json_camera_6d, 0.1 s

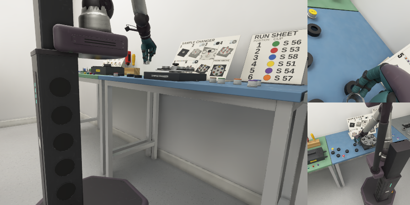R -45 -256 1070, -3 98 18, 35 -15 92, 32, tips 14 22 124, 24 68 125, 6 69 126, -10 41 57, -22 41 52. Base. Camera 861, 3 -98 -17
{"arm": {"position": [-0.045, -0.256, 1.070], "rotation": [-0.935, -0.093, 0.343, 0.354, -0.153, 0.923], "gripper": 0.032, "thumb": [0.014, 0.022, 0.124], "index": [0.024, 0.068, 0.125], "middle": [0.006, 0.069, 0.126], "ring": [-0.010, 0.041, 0.057], "little": [-0.022, 0.041, 0.052]}, "base": [0.000, 0.000, 0.000]}

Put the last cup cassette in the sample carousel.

{"arm": {"position": [-0.001, -0.251, 1.028], "rotation": [-0.911, -0.101, 0.399, 0.410, -0.145, 0.900], "gripper": 0.017, "thumb": [0.016, 0.044, 0.118], "index": [0.022, 0.056, 0.122], "middle": [0.005, 0.055, 0.121], "ring": [-0.010, 0.042, 0.056], "little": [-0.021, 0.041, 0.051]}, "base": [0.000, 0.000, 0.000]}
